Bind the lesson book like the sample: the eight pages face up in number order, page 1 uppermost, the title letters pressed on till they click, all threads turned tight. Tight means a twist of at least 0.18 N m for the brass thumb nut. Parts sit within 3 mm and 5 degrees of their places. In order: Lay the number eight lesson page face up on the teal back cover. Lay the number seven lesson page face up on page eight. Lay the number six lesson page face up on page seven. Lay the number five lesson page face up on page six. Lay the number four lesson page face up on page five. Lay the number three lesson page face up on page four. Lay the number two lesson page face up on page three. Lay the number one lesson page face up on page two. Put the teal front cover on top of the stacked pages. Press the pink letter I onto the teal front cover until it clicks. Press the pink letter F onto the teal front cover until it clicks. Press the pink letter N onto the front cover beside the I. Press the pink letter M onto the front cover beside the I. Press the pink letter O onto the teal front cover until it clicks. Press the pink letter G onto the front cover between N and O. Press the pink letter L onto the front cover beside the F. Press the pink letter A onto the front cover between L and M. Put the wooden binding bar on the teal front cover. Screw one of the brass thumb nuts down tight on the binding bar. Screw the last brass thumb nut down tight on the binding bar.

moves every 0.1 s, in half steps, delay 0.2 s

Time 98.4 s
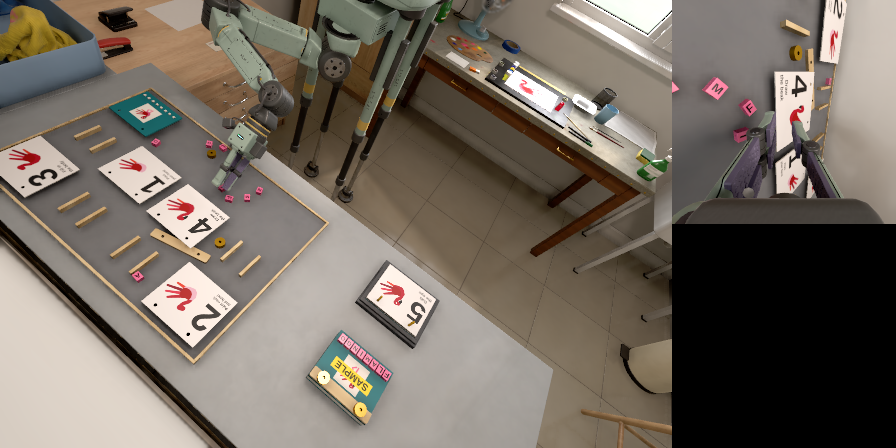C553 R471675391456567440461426446020e453630506

hold
hold
hold
hold
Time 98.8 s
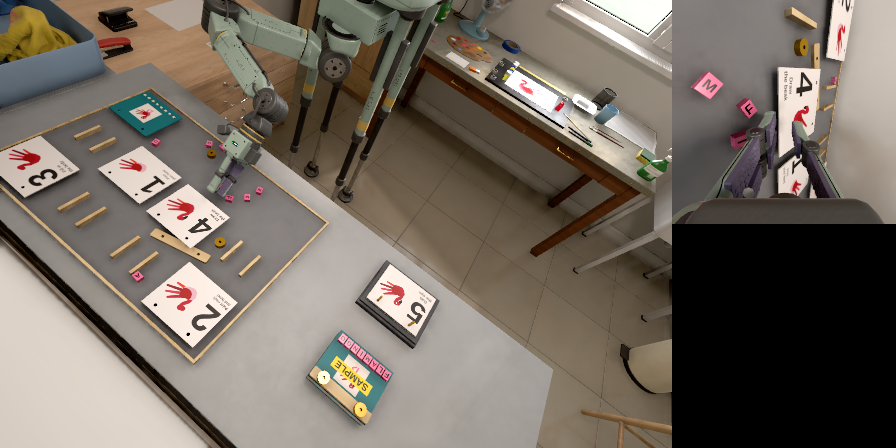C553 R470678390456567440461426446020e453631505

R494508494
R488516485
R487520483
R487520483
R489520483
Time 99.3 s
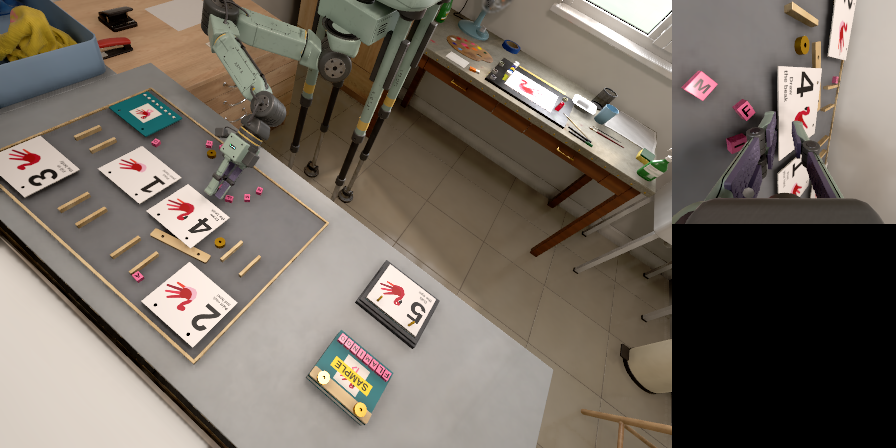C553 R468680388456567441461426446020e453633504

R489520483
R491512488
R492506493
R497500497501500498500
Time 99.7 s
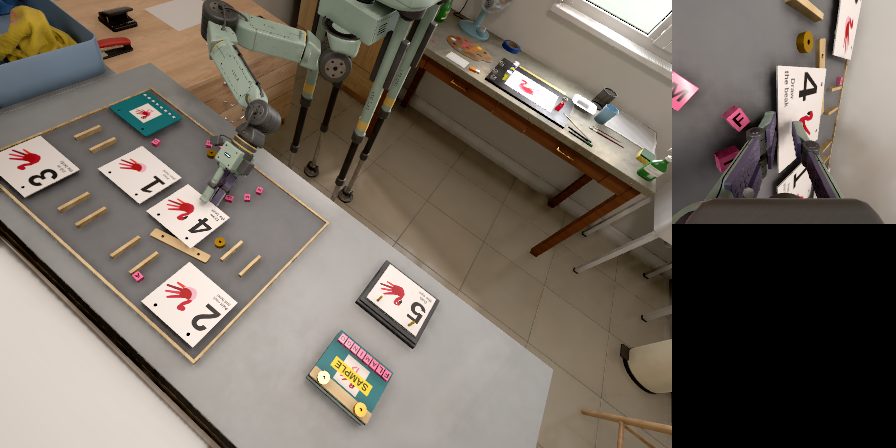C553 R466684384456567441461426446020e453635502

R501500498
hold
R500500500498500499480
hold
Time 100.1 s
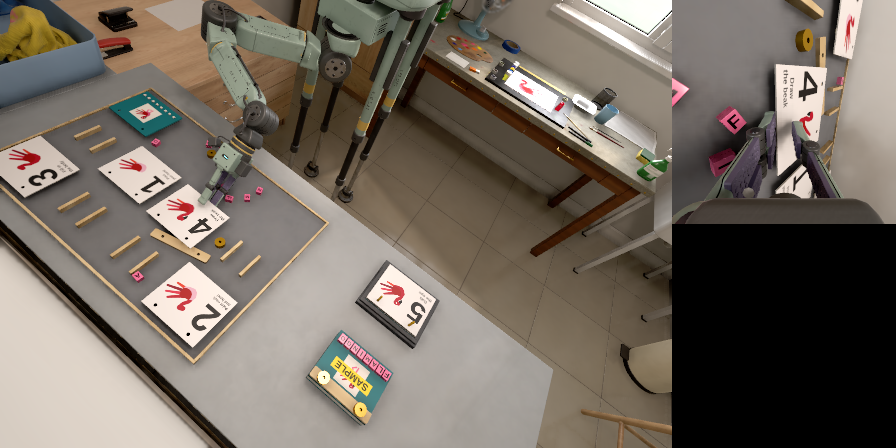C553 R465684384456568441460426445020e453635502

R500500500500500500500
hold
hold
hold
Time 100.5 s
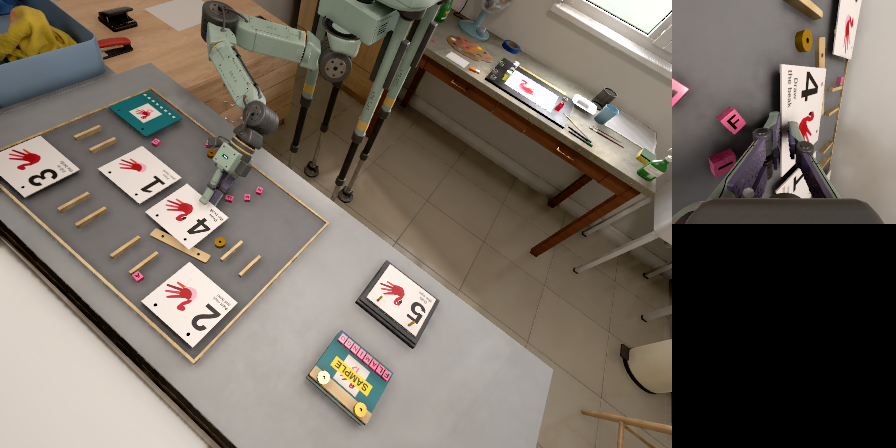C553 R465684384456567440460426446008e453636502

hold
hold
hold
hold
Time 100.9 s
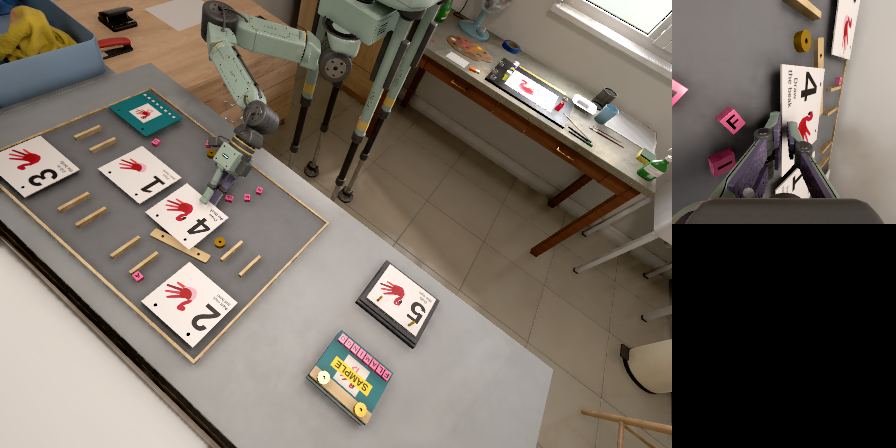C553 R465684384456567440460425446007e453636502

R500478500500500500500
R500450500497500501500e505466504
R503418499497500503500e506454506
R510404497494500504500e510448501
R536416487494500506500e514456477
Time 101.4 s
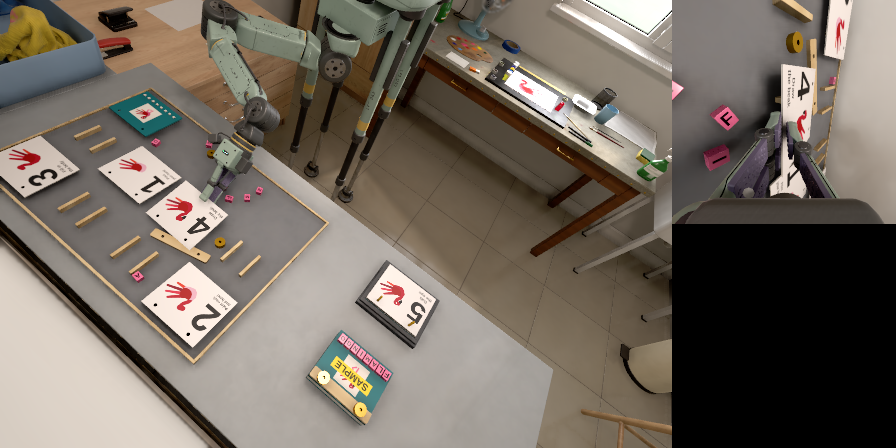C553 R465677384455565439461424448004e453630503

R567440479494500506500e516468455
R593466471494500506500e522474431
R600486470494502504500e526480420
R606496470494500504500e533486412
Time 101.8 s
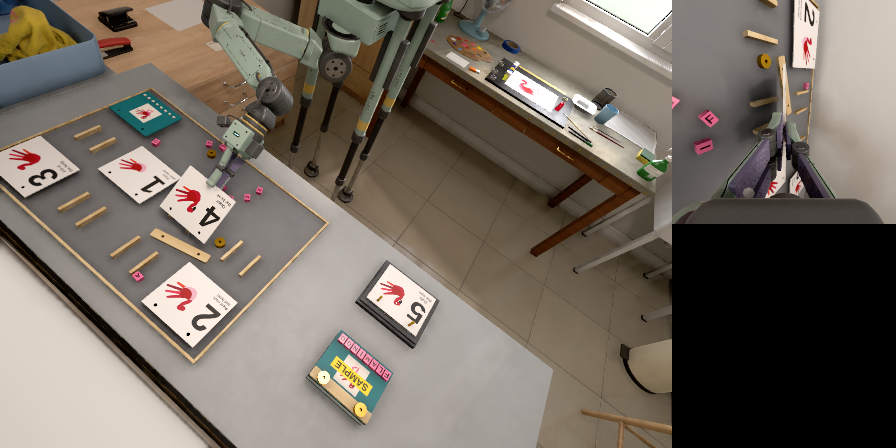C553 R478661380453560436464420451002e457623495

R609496468494500504500e538488410
R609498468495500502500e548490407
R604498469495500502500e553492411
R604498469495500502500e559494413
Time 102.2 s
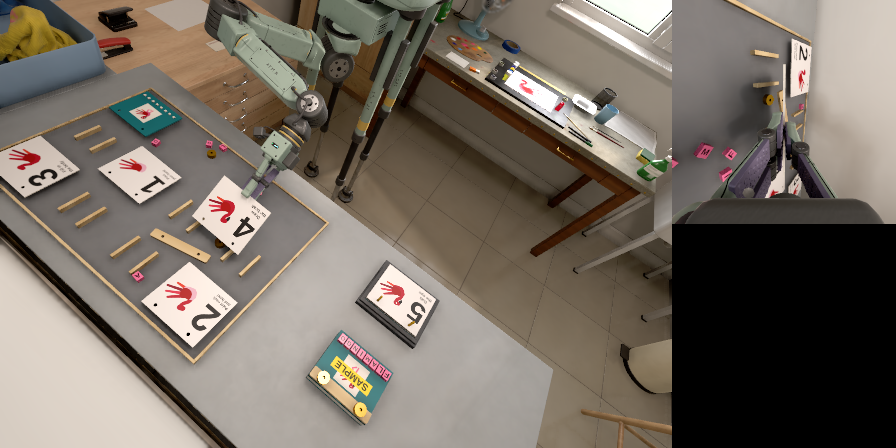C553 R497660374451557434466418454002e464620476

R604496469494500504500e564494415
R606496470494500504500e570496417
R608498470494500504500e577498419
R606498470e582500425
